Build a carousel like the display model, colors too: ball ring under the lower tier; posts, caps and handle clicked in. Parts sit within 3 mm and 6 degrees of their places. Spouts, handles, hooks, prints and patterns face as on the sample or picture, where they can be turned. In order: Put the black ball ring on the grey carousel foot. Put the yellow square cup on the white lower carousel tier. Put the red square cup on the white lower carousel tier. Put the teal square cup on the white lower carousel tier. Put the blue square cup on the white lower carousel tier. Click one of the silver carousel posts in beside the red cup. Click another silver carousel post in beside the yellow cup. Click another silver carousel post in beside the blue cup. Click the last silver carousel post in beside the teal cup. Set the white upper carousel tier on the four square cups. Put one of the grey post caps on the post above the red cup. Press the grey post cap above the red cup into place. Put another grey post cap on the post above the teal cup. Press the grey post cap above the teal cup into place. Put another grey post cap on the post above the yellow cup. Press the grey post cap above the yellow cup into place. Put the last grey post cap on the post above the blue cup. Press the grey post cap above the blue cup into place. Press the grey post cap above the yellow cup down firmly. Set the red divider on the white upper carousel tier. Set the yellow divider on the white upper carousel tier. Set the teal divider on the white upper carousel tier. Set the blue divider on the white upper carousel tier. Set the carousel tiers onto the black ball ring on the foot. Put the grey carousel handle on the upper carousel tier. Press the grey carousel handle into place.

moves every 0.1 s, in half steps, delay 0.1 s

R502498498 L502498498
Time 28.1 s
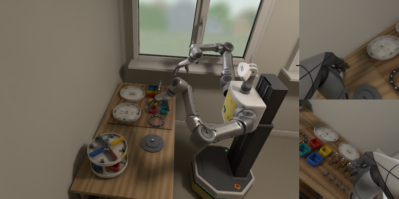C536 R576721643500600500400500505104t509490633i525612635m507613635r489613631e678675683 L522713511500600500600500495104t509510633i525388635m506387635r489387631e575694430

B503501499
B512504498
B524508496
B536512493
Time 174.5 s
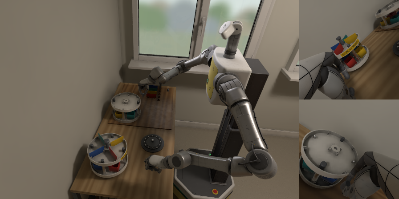C536 R488737589501600500402501520005t516536634i517566636m507548568r489546560e575704646 L510747418481598507590521463012t516469622i518428624m507453580r489457571e619671374

R428482422500496502500e417496431
R428490422498496502500
R426496420498494502500
R426500420500494502500
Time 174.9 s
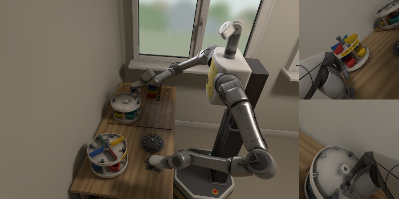C536 R472735571501600500401501516005t516536634i517566636m507548568r489546560e558702630 L510747418480598508590521463012t516469622i518428624m507453580r489457571e619671374

R428502422500494502500
R431504423498494502500
R440508436498494502500e454480433
R456512453e468484447
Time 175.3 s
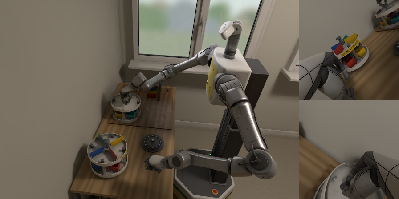C536 R457737555501600500401501511005t516536634i517566636m507548568r489546560e545698614 L510747418481598508590521463012t516469622i518428624m507453580r489457571e619671374

R477516476
R495516495
R503510506
hold
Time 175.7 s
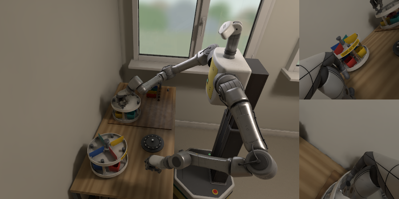C536 R453739552500600500401500511005t516536634i517566636m507548568r489546560e544698610 L511747418480598508590521463012t516469622i518428624m507453580r489457571e619671374

hold
R502500502
hold
R504504502
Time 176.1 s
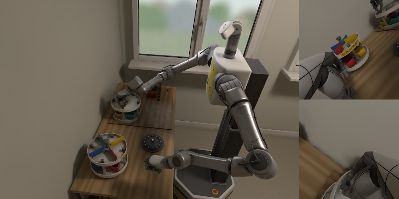C536 R453740552500600500401500511005t516536634i517566636m507548568r489546560e544699610 L510747418480598508590521463012t516469622i518428624m507453580r489457571e619671374

R506510503502498502500
R506514503
R502516502500500502500
R500514502
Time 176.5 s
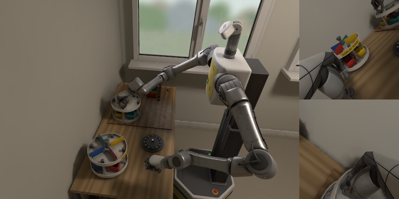C536 R454743552499600501401499510005t516536634i517566636m507548568r489546560e545700610 L511747418480598508590521463012t516469622i518428624m507453580r489457571e619671374

R502510502
R504504502
hold
R502500502
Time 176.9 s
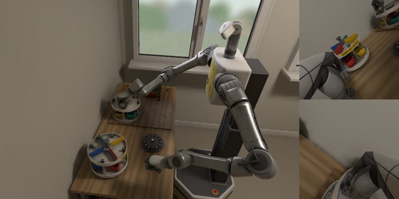C536 R454745552499600501401499510005t516536634i517566636m507548568r489546560e546701610 L511747418480598508590521463012t516469622i518428624m507453580r489457571e619671374

hold
Rt501508498i501491497
R502496502t500503499i500497499
Rt500499500i500501500
hold
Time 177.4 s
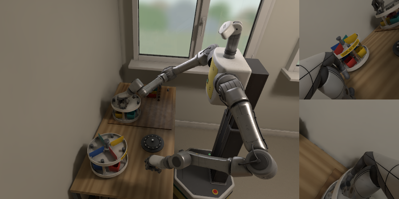C536 R454744552499600501401499510006t516535634i517567636m507548568r489546560e546701610 L510747418480598508590521463012t516469622i518428624m507453580r489457571e619671374

Rt500499500i500501500
Ri500501500
R502494502t500497500i500503500
R502478502500500498500t500496500i500503500
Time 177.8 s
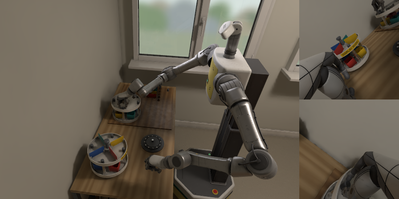C536 R454744552499600501401499510009t516534634i517569636m507548568r489546560e546701610 L510747418480598508590521463012t516469622i518428624m507453580r489457571e619671374

R504464502498500498500m500500502r500499502
R520474500m500499506r500499506
R534494498i499500500m500498508r500497507
R526502499m500499507r500498507
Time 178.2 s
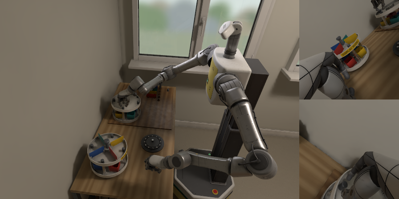C536 R457740551500600500401500510012t515531634i517571636m507547573r489545565e546701612 L510747418480598508590521463012t516469622i518428624m507453580r489457571e619671374

R512500501m499501504r500499505
Rm499501504r500500504
hold
R500500502
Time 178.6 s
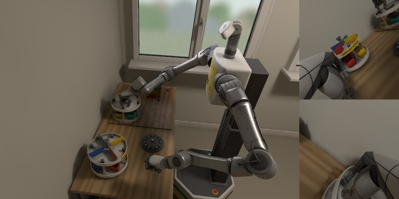C536 R459740551500600500401500510013t515531634i516571636m506547579r489543571e547701612 L510747418481598508590521463012t516469622i518428624m507453580r489457571e619671374

R502510504m500500502
R502522504m500500501e502502498
R503532506e504504498 L502498502
R505544507
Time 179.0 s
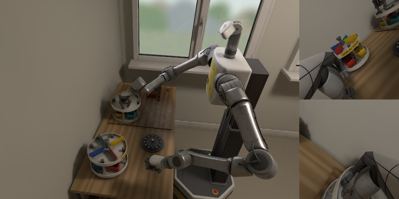C536 R458741551498600500401498510012t515531634i516570635m507547580r489543571e547701612 L511747418480598508590521463012t516469622i518428624m507453580r489457571e619671374

R505550509
R505556509
R507560509
R509564509i499504502
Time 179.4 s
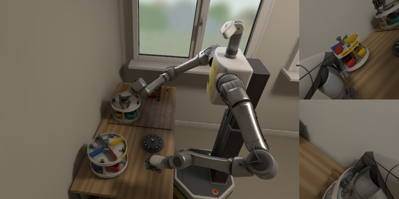C536 R457742552495600499401495510010t515531634i517567633m507547580r489543571e548702612 L511747418480598508590521463012t516469622i518428624m507453580r489457571e619671374

R496504502500500500500t500499500i499507503 L496500502
R496504502i499508503
Ri499508502
Ri500500499
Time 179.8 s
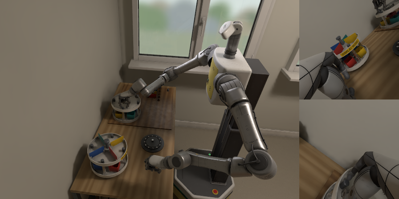C536 R456744552494600499401494510015t515530634i516574636m507547580r489543571e548703612 L510747418481598508591521463012t516469622i518428624m507453580r489457571e619672374

hold
Ri500497499
R502494502t500497500i500502500
R500490502t499496500i500504500
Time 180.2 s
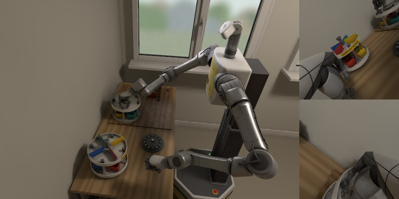C536 R457742552495600499401495510015t515529634i516573635m507547580r489543571e548703612 L511747418480598508590521463012t516469622i518428624m507453580r489457571e619671374

R500484502 L500500502
R502478502i500502500
R516476516t500499500
R535478542500502500500
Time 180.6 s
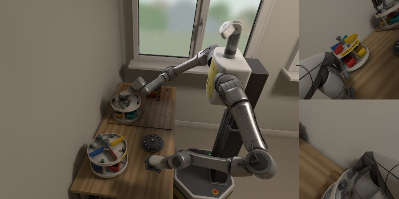C536 R457738553495600499401495510020t514526634i517577635m507547580r489543571e548702614 L510747418481598508590521463012t516469622i518428624m507453580r489457571e619671374

R552488566500504500500e535506562
R564496579500506498500e547508573
R568502585500506498500e557510574
R570504584500506498500e563510573
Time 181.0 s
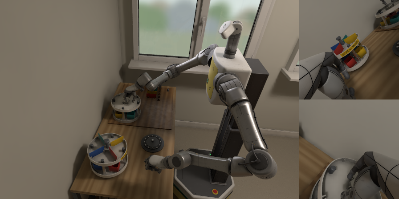C536 R468737566495600499401495513020t514526634i517577635m507547580r489543571e555703625 L511747418480598508590521463012t516469622i518428624m507453580r489457571e619671374

R570504584500506498500
R570506584500506498500
R570508586500506498500
R570510586500506498500
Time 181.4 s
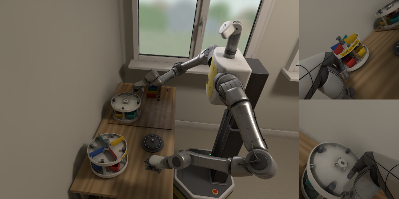C536 R484738585495600499402495518020t514525634i517577635m507547580r489543571e574705644 L511747418480598508590521463012t516469622i518428624m507453580r489457571e619671374

R570516586502506496500e578486563
R568518583e578480561
R566522581500504498500e583480557
R568524583500506498500e587478552
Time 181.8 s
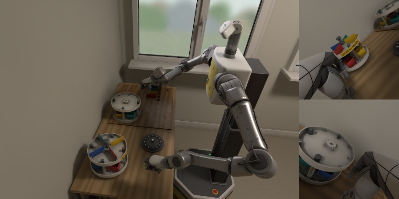C536 R499742603497600499402497521020t514525634i517577635m507547580r489543571e592702657 L511747418480598508590521463012t516469622i518428624m507453580r489457571e619671374

R568526583500506498500
R568524583500506498500
R568524583500506498500
R568526581500506500500
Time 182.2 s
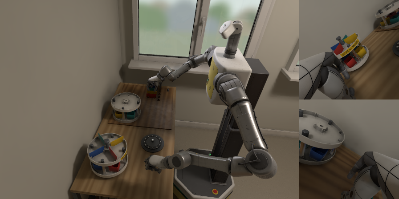C536 R513747621498600499403498526020t514525634i517577635m507547580r489543571e612695666 L511747418480598508590521463012t516469622i518428624m507453580r489457571e619671374

R568526581502506500500e582454531
R568524581502506498500
R566524581500506498500
R566526581500506498500
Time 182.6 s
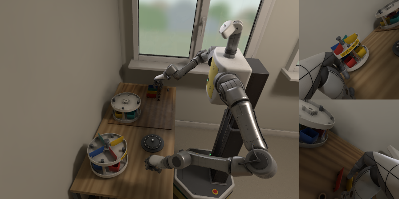C536 R528753638499600499404499530020t514525634i517577635m507547580r489543571e630685672 L511747418480598508590521463012t516469622i518428624m507453580r489457571e619671374

R568524583
R568524581500506500500
R568526581500506500500
R568526579502506498500
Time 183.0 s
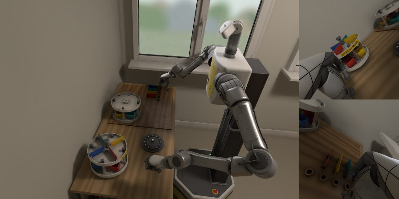C536 R542759655499600499406499533020t514525634i517577635m507547580r489543571e644675673 L511747418480598508590521463012t516469622i518428624m507453580r489457571e619671374

R561528571502506498500e542470499
R547532555
R528532535500502500500
R514524515
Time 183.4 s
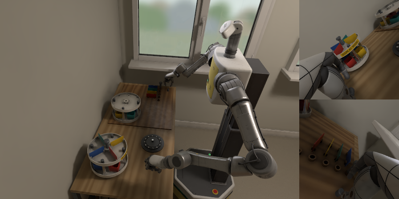C536 R552765667500600499407500536020t514525634i517577635m507547580r489543571e652672673 L511747418480598508590521463012t516469622i518428624m507453580r489457571e618671374

R504514502
hold
hold
R500500500t500501500
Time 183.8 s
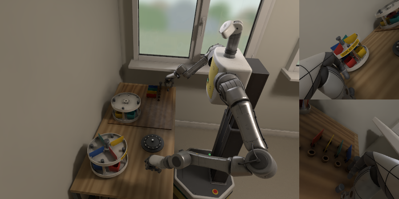C536 R552767668500600500407500536020t514525634i517577635m507547580r489543571e652674672 L510747418480598508590521463012t516469622i518428624m507453580r489457571e618671374

R498508498t501504500i500496500
R498518498502502500500t501505500i500495500
R500526498t501505500
R502530498t501504500i500495500
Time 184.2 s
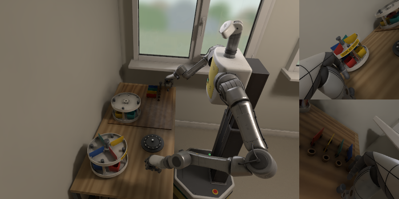C536 R552771667500600500407500537014t515530634i517573636m507547580r489543571e652678670 L510747418480598508590521463012t516469622i518428624m507453580r489457571e618671374

R502524500t501504500i500495500
R502514500t501504500i500495500
R502508500t501504500i500495500
Rt501504500i500495500
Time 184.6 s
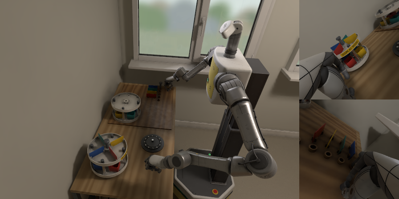C536 R552775667500600500407500537007t516534634i517567636m507547580r489543571e652682669 L511747418480598507590521463012t516469622i518428624m507453580r489457571e618671374

Rt500501500i500498500
Rt500505498i500494498m500500499r500500499
Rt501509497i502490496m500500496r500500497
Rt501511496i502489496
R502494500t501511497m500500497r500500497
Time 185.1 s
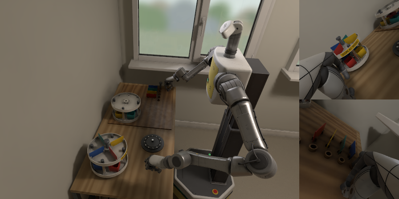C536 R552775667500600500407500537005t516535634i517565635m507547577r489543569e652682669 L511747418480598508590521463012t516469622i518428624m507453580r489457571e618671374

R502478500t501512497m500500497r500500497
R498462496t501511497i501490497m500500497r500500497
R478452484500498500500t501511497m500500497r500501497
R456450467500496500500t501511497m500500497r500501497
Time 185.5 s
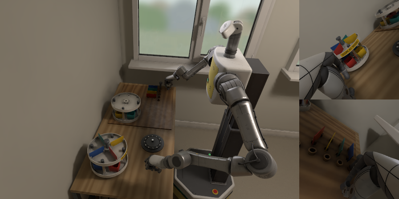C536 R550768666500600501407500536005t516536634i517565635m507548574r489544565e650677671 L511747418480598507590521463012t516469622i518428624m507453580r489457571e618671374

R436458451500494500500t501511497m500500497r500501497e442494517
R423464445500492500500t501511497m500500497r500501497
R419468441500492500500t501511497m500500497
R420468439500494500500t501511497m500501497r500501498
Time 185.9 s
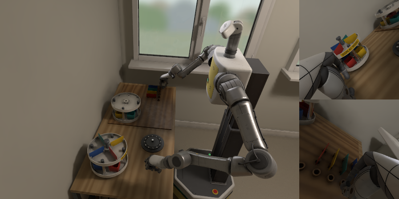C536 R534761655500600501405500532005t516536634i517565635m507548570r489545562e637679674 L510747418481598507590521463012t516469622i518428624m507453580r489457571e618671374

R420468439498494500500t501511497r500501499
R420466439498492500500t501511497r500501499
R421466441500492500500t501511497
R421468441500494500500t501511497
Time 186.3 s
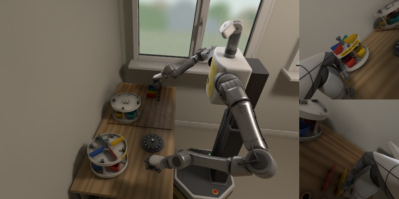C536 R516754642500600500404500527005t516536634i517565635m507549568r489546560e620686672 L511747418480598507590521463012t516469622i518428624m507453580r489457571e619671374

R421468441500494500500t501511497
R421468441500492502500t501511497
R418466439500492502500t501511497e408516474
R420468439500492500500t501511497
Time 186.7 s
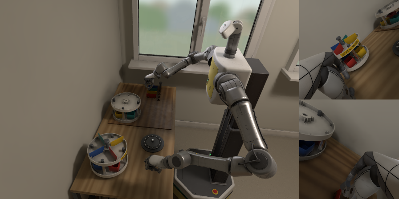C536 R499748629500600501402500522005t516536634i517565635m507549568r489546560e601691667 L510747418480598507590521463012t516469622i518428624m507453580r489457571e619671374

R421466441500494500500t501511497
R421466441498494502500t501511497
R421468441498492502500t500511497
R421468441500492500500t500511497
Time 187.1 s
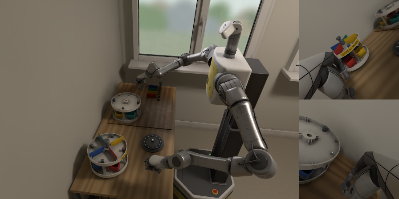C536 R481741616500600500401500517005t516536634i517565635m507549568r489546560e582693659 L510747418480598507590521463012t516469622i518428624m507453580r489457571e619671374

R419470441500494502500t500511497
R423476441500494502500t500511497
R434488449500494502500t500511497e432492452
R449500462500496502500t500511497
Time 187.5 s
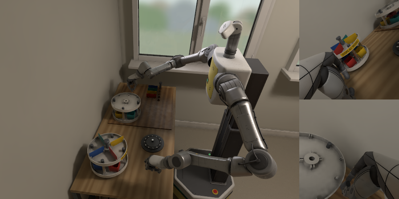C536 R464737604501600501401501512005t516536634i517565635m507549568r489546560e565692648 L510747418481598508590521463012t516469622i518428624m507453580r489457571e619671374

R474512481t500511497i502489497
R494516497t500511497
Rt500511497
R504502504t500511497
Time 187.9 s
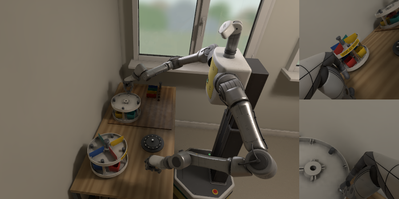C536 R460739601500600501401500511005t516536634i517565636m507549568r489546560e562692645 L511747418480598508590521463012t516469622i518428624m507453580r489457571e619671374

Rt500511497
Rt500511497
R502500502t500511497
R502504504498498500500t500511497
R502510504t500511497
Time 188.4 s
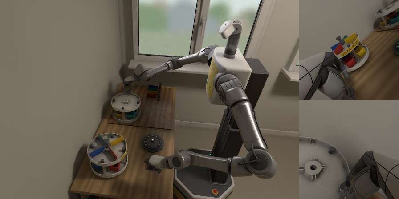C536 R460739601500600501401500511005t516536634i517565636m507549568r489546560e562693645 L510747418481598508590521463012t516469622i518428624m507453580r489457571e619671374

R502516504t500511497
R504520502t500511497
R502518502t500511496
R502512502500500502500t500511496
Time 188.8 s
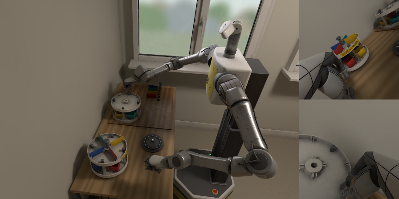C536 R460743601500600500401500510005t516536634i517566636m507549568r489546560e563695644 L510747418480598508590521463012t516469622i518428624m507453580r489457571e619671374

Rt500511497
Rt500511497
Rt500510497
Rt500511497
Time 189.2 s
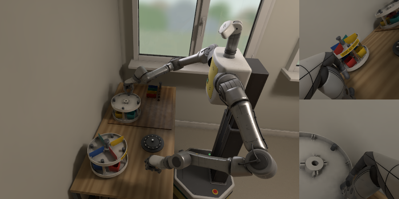C536 R460744602499600500401499510005t516536634i517566636m507549568r489546560e564695644 L510747418480598508590521463012t516469622i518428624m507453580r489457571e619671374

Rt500508498i501492498
Rt500503499i500497499
R502496502t500499500i500501500
hold
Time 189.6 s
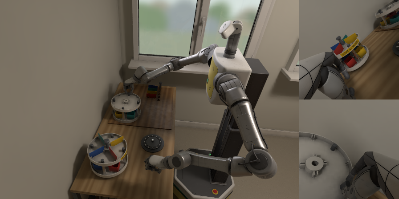C536 R460744602499600500401499510007t516535634i517567636m507549568r489546560e564695644 L510747418480598508590521463012t516469622i518428624m507453580r489457571e619671374

Rt500499500i500501500
Rt500499500
R502496502t500497500i500503500
R502478502
R504464502500500498500m500500502r500499502
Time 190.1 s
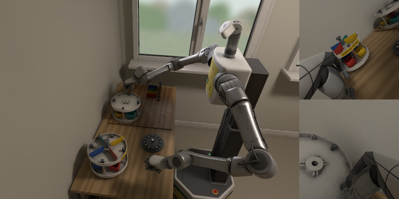C536 R460744602499600500401499510010t516533634i517569636m507549568r489546560e563694644 L510747418480598508590521463012t516469622i518428624m507453580r489457571e619671374

R520474500t500499500i499501500m500498504r500499506
R534496498m500497506r500497507
R528504499t500499500m500499507r500498507
R512500501r500499505
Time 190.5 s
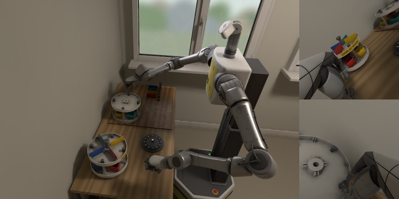C536 R465740601500600500401500510011t515531634i516571636m507546573r489544566e566694647 L510747418480598508590521463012t516469622i518428624m507453580r489457571e619671374

Rm500500504
Rm500500502r500500502
R502500502m500500502
R502510504m500500502
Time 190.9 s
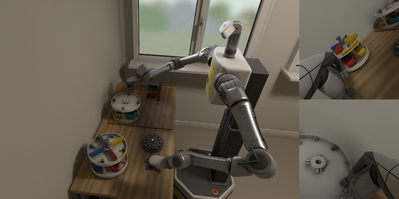C536 R465740601500600500401500510012t515531634i516571636m507546577r489543571e566694647 L510747418481598508590521463012t516469622i518428624m507453580r489457571e619671374

R502520504m500501502
R502528504
R503536506m500501501
R505542507
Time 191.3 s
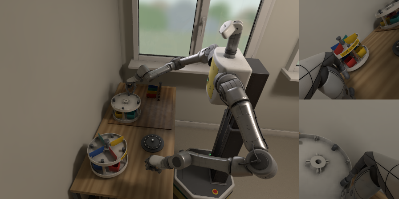C536 R464741601498600500401498510011t515531634i517569635m507547579r489543571e566695646 L511747418480598508590521463012t516469622i518428624m507453580r489457571e619671374

R507548507
R509552507i499504501
R509554507i499506502
R511554507
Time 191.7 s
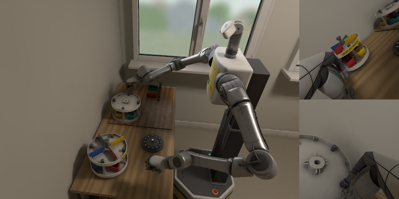C536 R464742601496600500401496510010t515531634i517566633m507547580r489543571e567696646 L511747418480598508590521463012t516469622i518428624m507453580r489457571e619672374

Ri499508503
Ri498509504
Ri498510504
R511554507i498511504
R511558507i498512504
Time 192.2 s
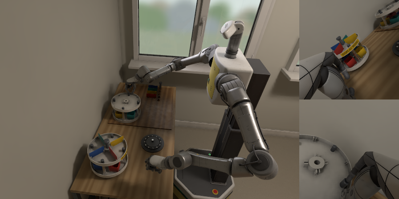C536 R464742601495600500401495510010t515531634i517566633m507547580r489543571e567696646 L511747418480598508590521463012t516469622i518428624m507453580r489457571e619672374

R511564507i498513504
Ri498514504e501510492
Ri498515505
hold
